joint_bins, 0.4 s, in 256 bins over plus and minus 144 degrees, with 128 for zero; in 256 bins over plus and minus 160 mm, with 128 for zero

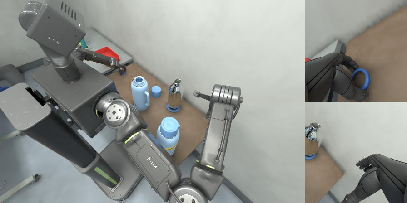R joints -62 71 90 126 87 -81 17, 358 -442 400, 0 0 -100, 100 0 0, 81, tips 13 -10 103, 18 89 104, 3 90 105, -11 90 102, -24 88 86. L joints 65 50 -108 61 47 -22 67, 587 422 12, 0 0 -100, -97 -26 0, 52, tips 13 -6 105, 20 -71 105, 5 -72 105, -8 -34 55, -18 -33 50. Torso joints 739. Base. Camera -64 -447 872, 49 38 -78, 61 -79 0

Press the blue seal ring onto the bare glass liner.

128 128 128 128 128 128 128 255 128 128 128 128 128 128 128 128 128 128 128 128 128 128 128 128 128 128 128 128 128 128 145 128 126 128 128 129 128 128 129 128 128 128 127 128 128 126 128 128 128 128
